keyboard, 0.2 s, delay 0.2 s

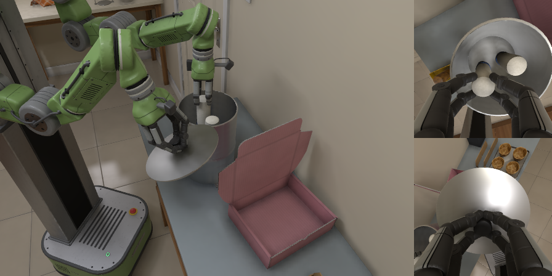R -75 517 531, 41 91 -11, -64 20 -74, 0, tips 20 -5 144, 18 6 145, -18 5 145, -18 -6 145. L -15 597 826, 0 100 0, -7 0 -100, 20, tips 19 18 145, 18 -18 145, -18 -20 146, -18 21 146. Base. Camera 881, -1 68 73, 100 1 0

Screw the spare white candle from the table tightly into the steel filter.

L> d1 f7 w1 q4 x15 middle 1 1 -1
